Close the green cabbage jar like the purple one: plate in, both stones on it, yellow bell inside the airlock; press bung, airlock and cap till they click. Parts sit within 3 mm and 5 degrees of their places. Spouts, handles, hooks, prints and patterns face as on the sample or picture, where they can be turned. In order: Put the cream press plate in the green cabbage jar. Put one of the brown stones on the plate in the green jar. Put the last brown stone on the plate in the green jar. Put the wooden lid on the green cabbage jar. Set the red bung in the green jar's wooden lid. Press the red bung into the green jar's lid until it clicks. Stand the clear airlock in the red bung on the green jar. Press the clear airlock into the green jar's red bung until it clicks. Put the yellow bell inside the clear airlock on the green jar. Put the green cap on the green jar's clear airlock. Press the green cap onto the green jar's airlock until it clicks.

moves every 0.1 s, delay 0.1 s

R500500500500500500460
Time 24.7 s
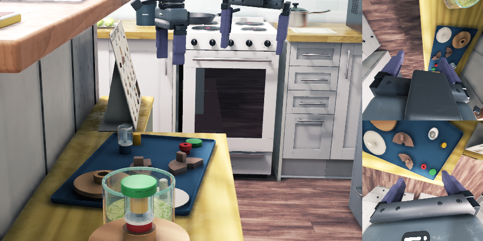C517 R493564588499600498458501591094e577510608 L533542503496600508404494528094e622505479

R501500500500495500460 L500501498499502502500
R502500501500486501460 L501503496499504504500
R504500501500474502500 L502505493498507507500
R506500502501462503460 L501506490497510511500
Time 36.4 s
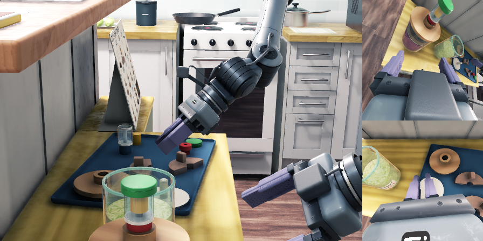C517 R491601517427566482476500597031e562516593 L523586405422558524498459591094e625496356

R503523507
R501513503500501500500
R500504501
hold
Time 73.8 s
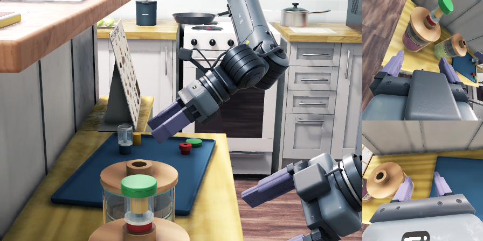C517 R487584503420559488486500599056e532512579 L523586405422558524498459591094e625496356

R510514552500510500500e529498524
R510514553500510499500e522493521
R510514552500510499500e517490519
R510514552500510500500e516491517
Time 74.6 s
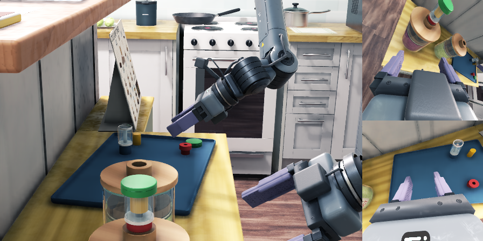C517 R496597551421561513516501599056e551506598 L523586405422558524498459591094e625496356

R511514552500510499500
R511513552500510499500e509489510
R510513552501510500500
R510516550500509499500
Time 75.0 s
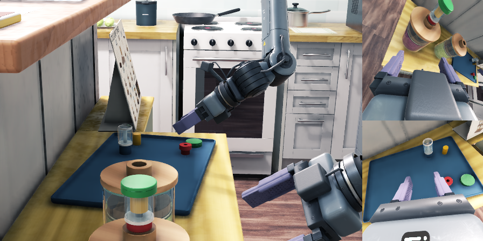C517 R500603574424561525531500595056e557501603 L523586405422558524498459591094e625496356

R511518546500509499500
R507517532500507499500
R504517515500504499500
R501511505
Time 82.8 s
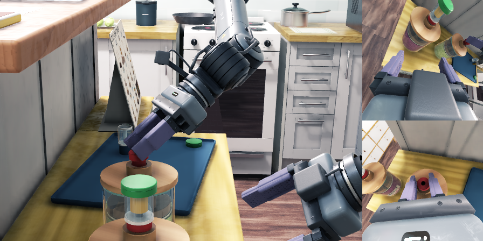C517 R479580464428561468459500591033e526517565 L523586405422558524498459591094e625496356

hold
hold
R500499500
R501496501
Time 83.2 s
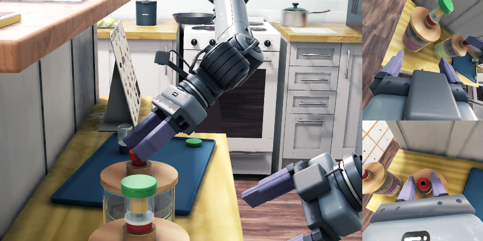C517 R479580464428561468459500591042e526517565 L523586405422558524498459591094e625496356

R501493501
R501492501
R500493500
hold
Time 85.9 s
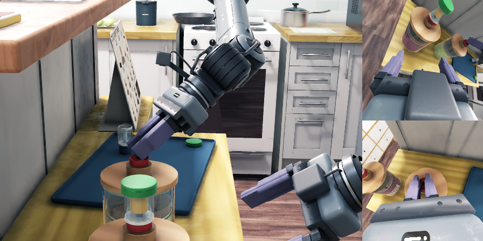C517 R480581465428561468460500591017e526517565 L523586405422557524498459591094e625496356

hold
R499499500500500500500
hold
R500499500500500500540
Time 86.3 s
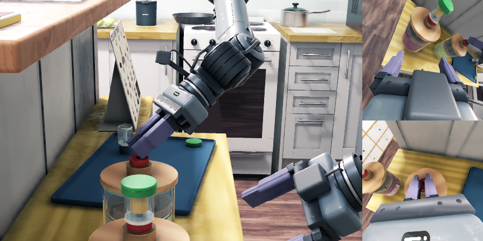C517 R480580465428562468460500591017e526517565 L523586405422558524498459591094e625496356

R503494503500501500540
R506486509500502500540
R504489524500504500540
R497499542500506501540
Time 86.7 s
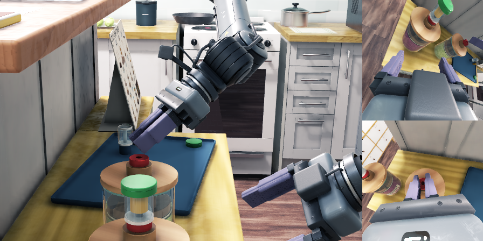C517 R481577466427562469461500592017e526516566 L523586405422558524498459591094e625496356

R493507553500508501534
R492509555500509501500
R492510554500509501500
R492510554500509501500
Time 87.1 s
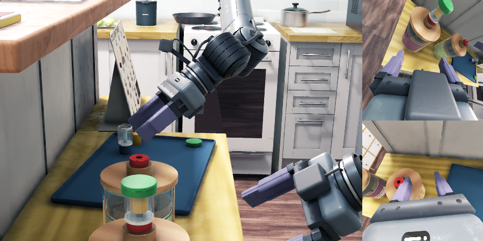C517 R479578488424561478472500596059e530511579 L523586405422558524498459591094e625496356

R492510555500509501500
R493510555500508501500
R493510555500508501500
R493510555500509500500e513486520
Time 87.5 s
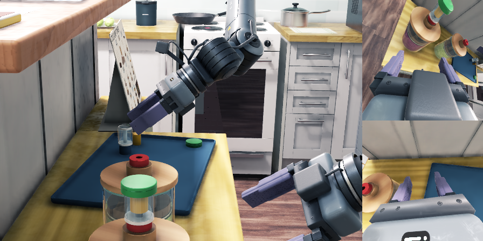C517 R475583515420560489486500599059e539505593 L523586405422558524498459591094e625496356

R492510555500509500500e511486517
R492510555500509501500
R493510555500509501500
R493510554500508501500
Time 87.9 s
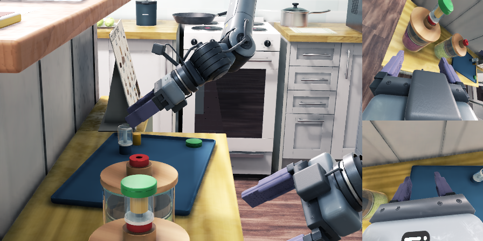C517 R471587537419559499498500600059e544500599 L523586405422558524498459591094e625496356

R493509554500508501500
R494510554500509500500
R493510555500509500500e506492507
R493509555501509501500e504493506
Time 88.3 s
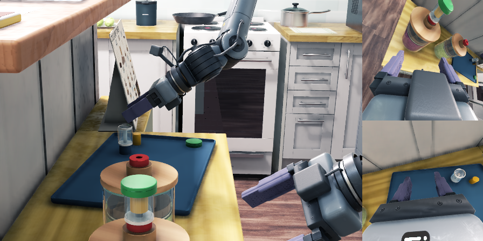C517 R468591561419558509511500599059e549496604 L523586405422558524498459591094e625496356

R493510554500508501500e504496504
R494513552500508500500e503498502
R496515540500507500500
R497517523500505501500
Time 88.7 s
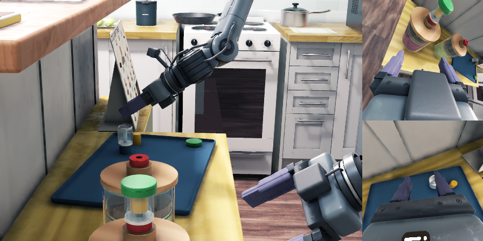C517 R465596585420557520524500597059e550494606 L523586405422558524498459591094e625496356

R499514510
R500507502
hold
hold
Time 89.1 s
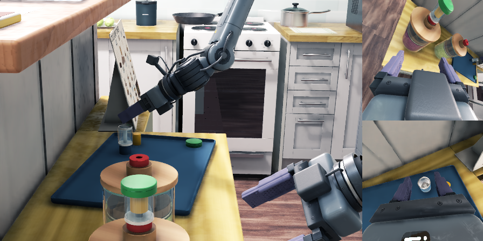C517 R464602592421557523528500596059e550497603 L523586405422558524498459591094e625496356

hold
R498508501
R495516501
R493520500
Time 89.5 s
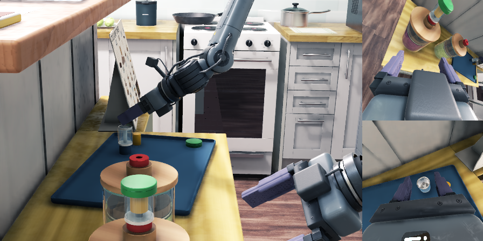C517 R463605592421557523528500596059e549500601 L523586405422558524498459591094e625496356

R493521502
R495516502
R497510501
hold
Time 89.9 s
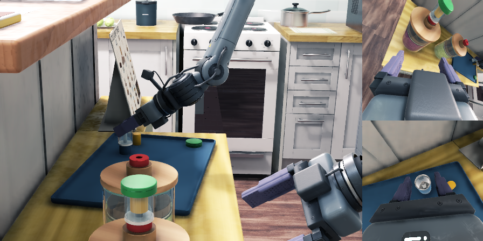C517 R460612592421556523528500596059e547505597 L523586405422558524498459591094e625496356

hold
R500500500
hold
R500500499500500499475
hold
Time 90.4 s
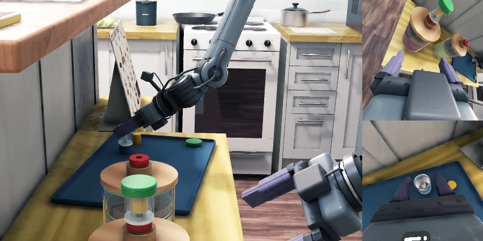C517 R460613592421557523528500596059e546506596 L523586405422558524498459591094e625496356

hold
hold
hold
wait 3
R500492501
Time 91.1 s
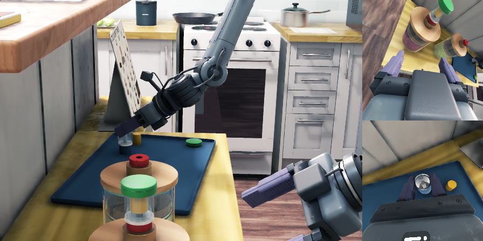C517 R460613592421557523528500596038e546506596 L523586405422558524498459591094e625496356

R500483500
R500476497
R501472489500499501500
R503472474500496500500
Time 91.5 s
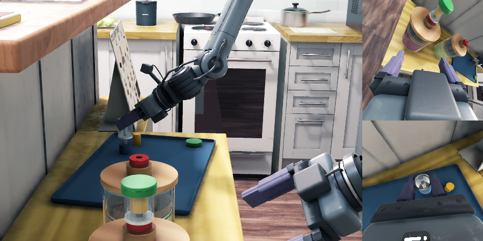C517 R460605591421557523528500596038e548499602 L523586405422558524498459591094e625496356

R504474461500493500500
R505477453500492500500e498491504
R506481450500492500500e495495501
R506482449500491500500e495499499
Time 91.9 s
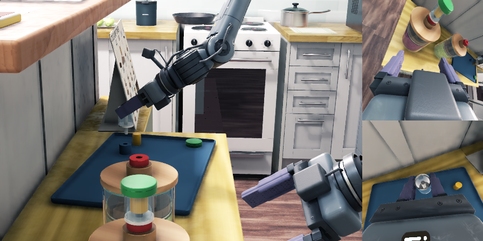C517 R463594576420557516520500598038e549495604 L523586405422558524498459591094e625496356

R506482449500491501500e495501497
R507483450500492500500
R506483450499492500500
R506482450499492500500
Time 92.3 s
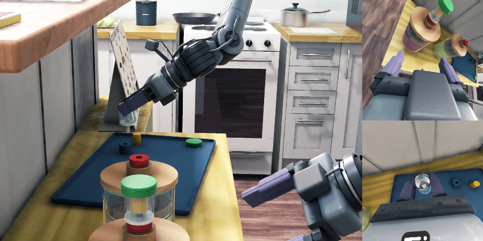C517 R466586554418557506507499600038e546495603 L523586405422558524498459591094e625496356

R507482449500492500500
R506482449500492501500
R506482449500492501500e485507488
R507483450500492500500e483507486
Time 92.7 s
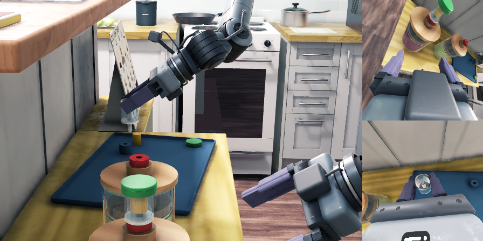C517 R470577528418557494493500600038e541499598 L523586405422558524498459591094e625496356

R507483450500492500500
R507482450500492500500
R507482450500492500500
R507485449500491500500
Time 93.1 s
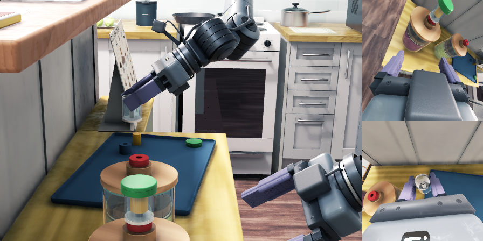C517 R473569506419557484481500598038e534503590 L523586405422558524498459591094e625496356

R507487448500491500500e481509474
R507490447499492500500e480510471
R507494448499492500500
R508498449500492500500
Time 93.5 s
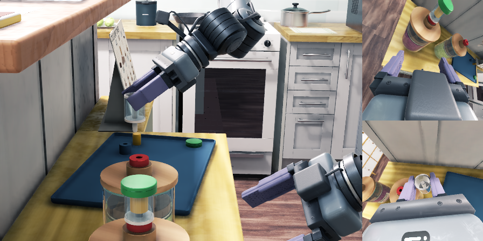C517 R476564483422557474468500595038e526508577 L523586405422557524498459591094e625496356

R507501453500493500500
R505506467500495500500
R503509482
R502508493
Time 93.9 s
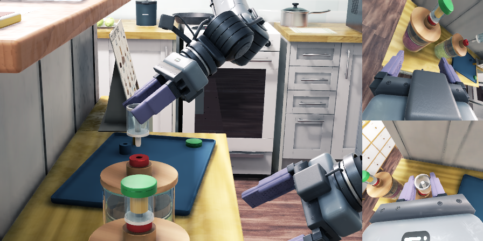C517 R479566465425557467460500592038e523513566 L523586405422558524498459591094e625496356

R501505499
R500503500500499500500
hold
hold
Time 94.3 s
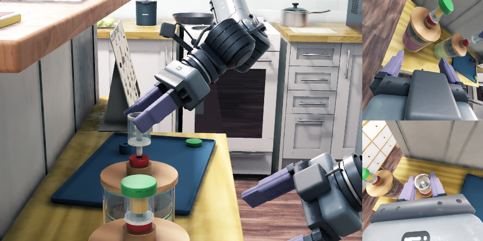C517 R480568464425557467459500591038e523513566 L523586405422558524498459591094e625496356

hold
R500503501
R500505501500501499500
R500505500
R500504499
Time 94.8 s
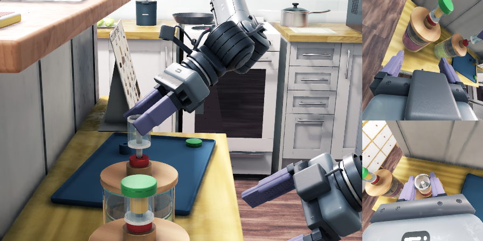C517 R479569465425557467460500591038e524514566 L523586405422558524498459591094e625496356

hold
hold
hold
R500505500
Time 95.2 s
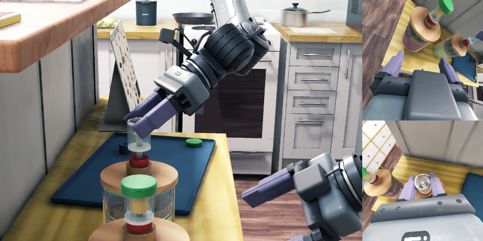C517 R479570464425558467460500592038e524514565 L523586405422558524498459591094e625496356

R500510500
R500510500
R499507500
hold
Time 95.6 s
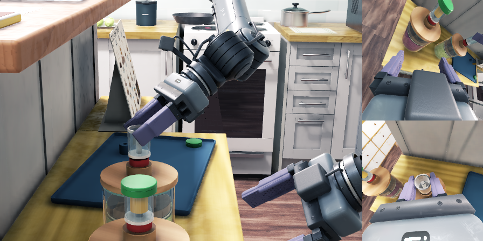C517 R479574464425558467460500592038e525515565 L523586405422558524498459591094e625496356

hold
hold
R500500501500500500510
R500500501500500500509
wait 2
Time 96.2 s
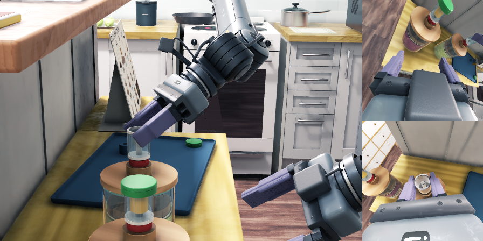C517 R479574464425557467460500592038e525515565 L523586405422558524498459591094e625496356

hold
hold
R501496500
R502488500
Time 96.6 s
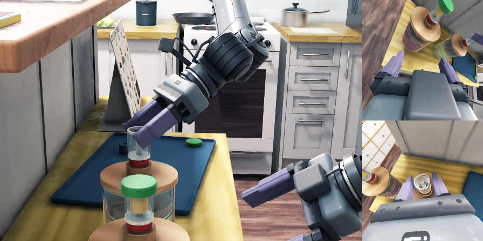C517 R479574464425558467460500592047e525515565 L523586405422558524498459591094e625496356

R502484501500499501500
R501484501
R501488500
hold
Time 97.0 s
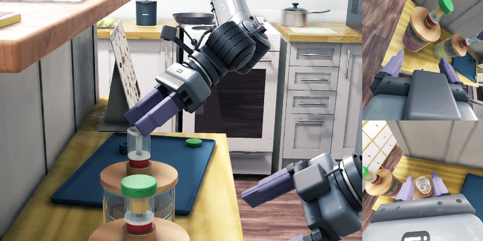C517 R480567465425557466459500591047e523513567 L523586405422558524498459591094e625496356

R500499500
hold
hold
R500500500500500500478
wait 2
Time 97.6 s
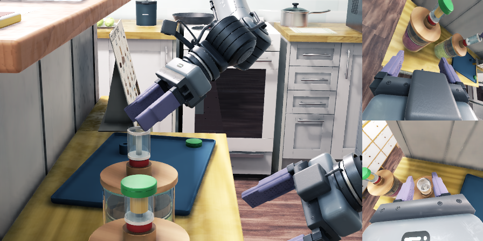C517 R480566465425557466459500591047e523513567 L523586405422558524498459591094e625496356

hold
hold
hold
R500501500
R500504500
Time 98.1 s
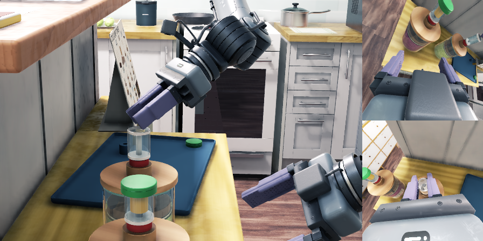C517 R480567465425557466459500591025e523513567 L523586405422558524498459591094e625496356

R501507500500501499500
R502508501
R503509501501500498500
R505513502502500497500
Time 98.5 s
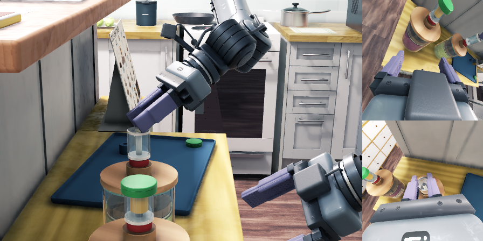C517 R480568465425557467460501592025e524514566 L523586405422558524498459591094e625496356

R506516503502500497500
R506518503503500496500
R507520503
hold
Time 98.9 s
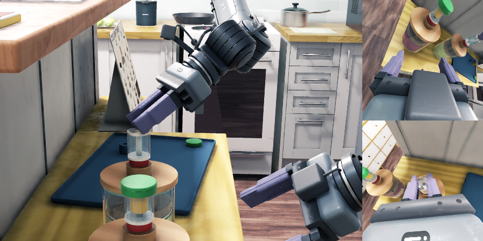C517 R480569465426558467460501592025e524514566 L522586405422557524498459591094e625496356

R506517503503499497500
R504511502502499498500
R503505502501500499500
R501499501501500500500
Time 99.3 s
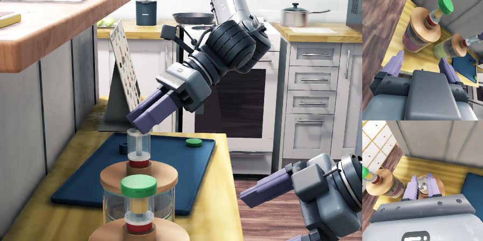C517 R480569465425557466459501591025e524514566 L523586405422557524498459591094e625496356

R500497500501500500500
R500497500
hold
hold
